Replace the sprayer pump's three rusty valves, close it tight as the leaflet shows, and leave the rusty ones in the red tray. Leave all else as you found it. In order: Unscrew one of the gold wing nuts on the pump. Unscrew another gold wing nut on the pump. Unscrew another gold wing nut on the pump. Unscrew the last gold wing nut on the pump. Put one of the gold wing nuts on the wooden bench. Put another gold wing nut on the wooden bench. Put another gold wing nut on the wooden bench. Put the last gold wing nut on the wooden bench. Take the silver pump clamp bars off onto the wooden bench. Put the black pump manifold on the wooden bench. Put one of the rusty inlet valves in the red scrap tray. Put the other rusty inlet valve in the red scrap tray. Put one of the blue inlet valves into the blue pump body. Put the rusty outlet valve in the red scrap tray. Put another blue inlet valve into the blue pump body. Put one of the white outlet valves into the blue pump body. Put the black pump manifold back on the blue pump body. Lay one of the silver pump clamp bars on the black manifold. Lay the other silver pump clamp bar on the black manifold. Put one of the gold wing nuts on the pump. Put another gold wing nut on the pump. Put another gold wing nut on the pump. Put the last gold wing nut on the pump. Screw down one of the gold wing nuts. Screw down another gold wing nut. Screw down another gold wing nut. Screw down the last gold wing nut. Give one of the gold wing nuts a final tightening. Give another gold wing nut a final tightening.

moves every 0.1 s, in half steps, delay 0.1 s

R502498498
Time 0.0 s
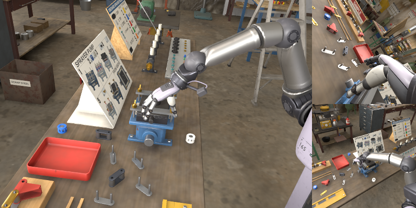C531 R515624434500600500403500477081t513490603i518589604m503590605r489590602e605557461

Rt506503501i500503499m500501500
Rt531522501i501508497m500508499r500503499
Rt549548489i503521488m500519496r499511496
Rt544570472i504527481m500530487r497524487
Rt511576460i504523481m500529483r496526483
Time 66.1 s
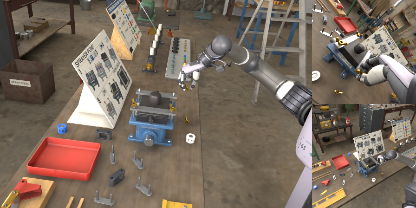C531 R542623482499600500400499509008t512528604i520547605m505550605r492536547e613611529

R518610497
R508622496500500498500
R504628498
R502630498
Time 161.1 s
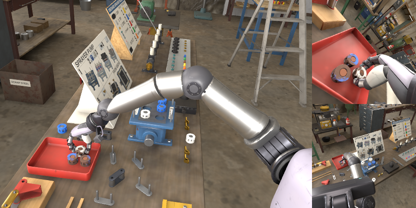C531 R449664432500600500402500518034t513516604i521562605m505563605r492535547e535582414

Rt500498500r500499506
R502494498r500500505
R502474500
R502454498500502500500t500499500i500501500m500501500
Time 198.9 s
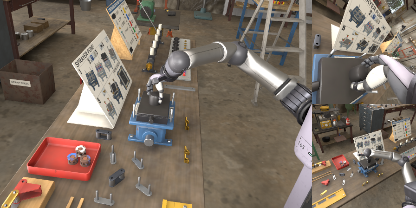C531 R511627473501600501446500584053t513507605i520572605m505572606r492534555e584590498

R514446541500476500500t500502500i500499500m500499500
R519470561500464500500t500509499i500497500m500496499r500500499
R523488573500456502500t500501500i500499500m500499500r500500501e550528584
R524496579500452502500t500507499i500493499m500493499r500500499
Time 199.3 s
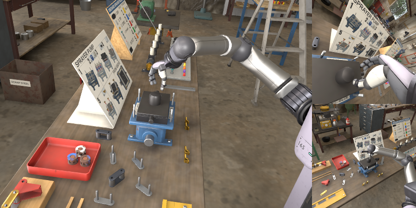C531 R512619480501600501435500576036t513516604i520564606m505564605r492534555e589587503

R524498581500452502500t500501500i500498500m500498500r500500501
R524500581500450500500t500507499i500496499m500497499r500500499
R524500579500450500500t500499500i500501500m500501500r500500501
R522502579500450500500
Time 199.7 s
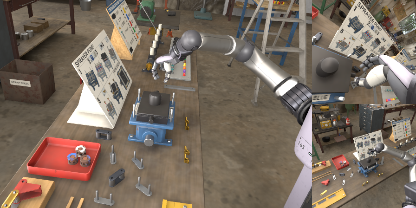C531 R516619493500600500417500556027t513521604i520560605m505560605r492534555e597593516

R518506577500452502500
R517514573500452502500
R511520569500450500500
R505528564500450500500
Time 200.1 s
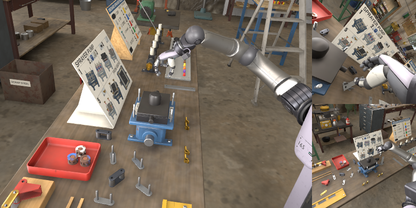C531 R519620505500600500406500533030t513518604i520561605m505561605r492534556e606601525

R499534560500450500500
R495542556500450500500
R492548552500450500500
R488554549500450500500
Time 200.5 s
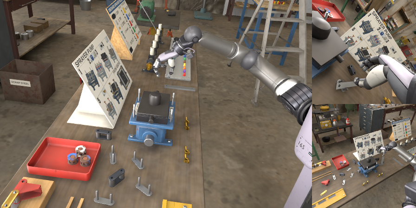C531 R518626514500600500400500506030t513518604i520561605m505561605r492534556e610606528

R486556547500452500500
R484558547500452502500
R484556545500452502500
R484556545502450502500
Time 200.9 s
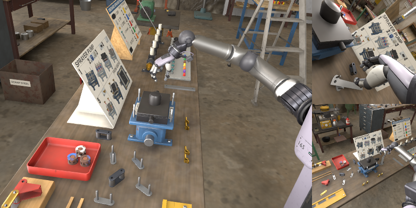C531 R516635522501600499402500480030t513518604i520561605m505561605r492534556e611609529

R484556545502450502500
R484558545502452502500
R486558537500458502500
R489556530500464502500
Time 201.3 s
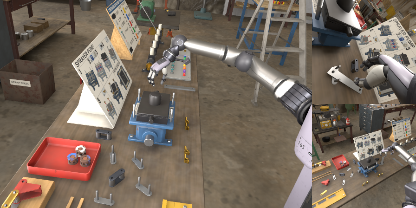C531 R514644529500600500411500455030t513518604i520561605m505561605r492534556e606608526

R493556520
R497554512
R500540504
R502522500502498500500
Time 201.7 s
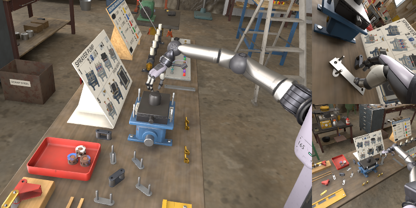C531 R512653533500600499417499444030t513518604i520561605m505561605r492534556e600610522

hold
hold
hold
hold
R502514500
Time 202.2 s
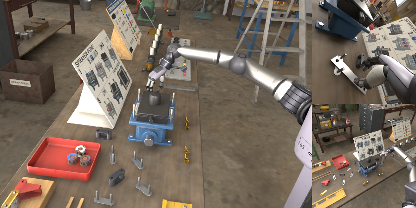C531 R512655533500600500418500443030t513518604i520561605m505561605r492534556e599610522

R502530500
R502538500
R502538500
R502534498
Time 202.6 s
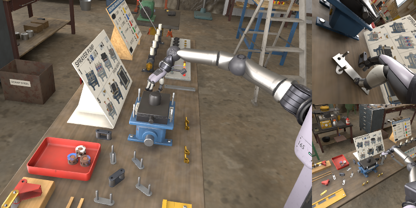C531 R512660533500600500418500443030t513518604i520561605m505561605r492534556e599611522

R500532498
R500530496
R500528496t500503500i500497500m500497500
R500522498t500504500i500496500m500496500
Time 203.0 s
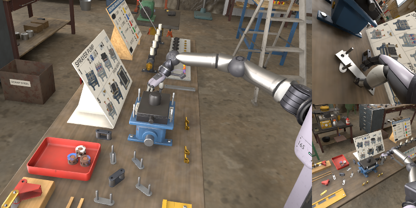C531 R512665533500600500417500443030t513518604i520561605m505561605r492534556e599613522

Ri500496500m500496500
R500506498t500504500i500496500m500496500
Ri500496500m500496500
Rt500504500i500496500m500501500
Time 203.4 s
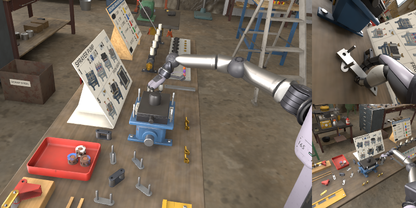C531 R512667533500600500418500443023t513521604i520556605m505556605r492534556e598614522

Rt500501500i499500500m501500500
Rt501508498i499498499m500497499r500500499
Rt501514496i499495498m500493498r500500497
Rt502517495i499492498m500492497
hold
Rt501516495m500492497r500500498
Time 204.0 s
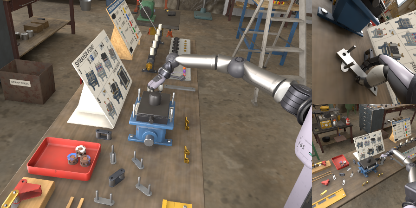C531 R512667533500600500418500443020t513523604i519555605m506555605r492534553e598614522

Rr500500498
Rr500500498
Rr500500498
R502500498
R502492498r500500498
R502482498
R502474498
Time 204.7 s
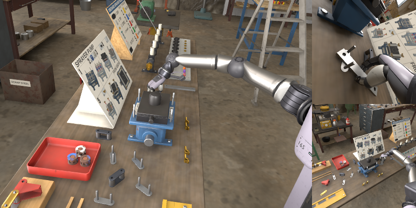C531 R512667533500600500418500443019t513523604i519555605m506555605r492534549e598614522

R502466498m499492497r500501498
R502464498
R502464498
R502464498
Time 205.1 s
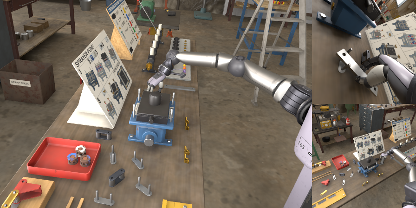C531 R512663533500600500418500443019t513523604i519555605m505555605r492535547e599613522

R502464496i500492498r500501499
R502464496
R502466498
R502474498
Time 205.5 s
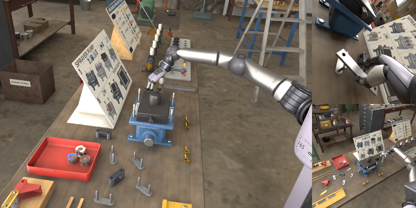C531 R512658533500600500418500443019t513523604i520555605m505555605r492536547e599611522

hold
hold
hold
hold
R506468494500514500500e521498513
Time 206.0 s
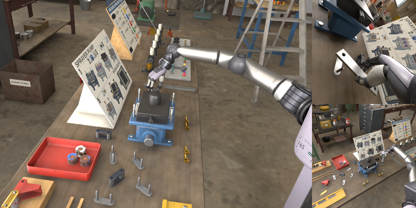C531 R512656533500600500417500443019t513523604i520555605m505555605r492536546e599610522

R512440493500528500500e539496526
R517418489500542502500
R519412487500548502500
R515418483500550502500
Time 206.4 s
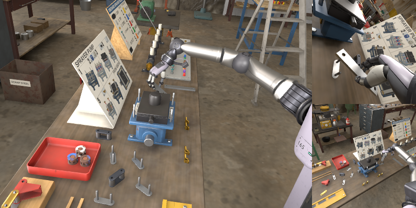C531 R513648532500600500410500456019t513523604i520555605m505555605r492536546e603610525

R513426481500550500500
R511432478500552500500
R511436476500552500500
R509440474500552502500
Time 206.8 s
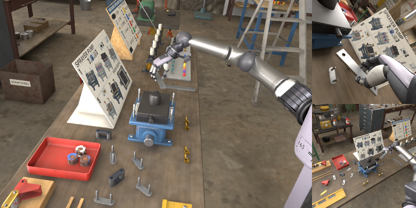C531 R515637529500600500402500482019t513523604i520555605m505555605r492536546e609609528

R509442472500552502500
R507446472500552500500
R507450470500552500500
R505454468500552500500
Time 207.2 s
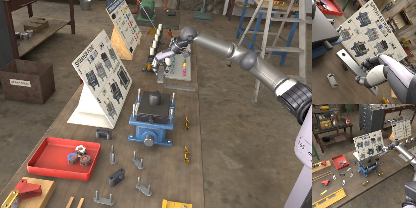C531 R516628526500600500400500510019t513523604i520555605m505555605r492536546e611608529

R504458464500552500500
R504464464500552500500
R502468462500552500500
R500474460502552500500
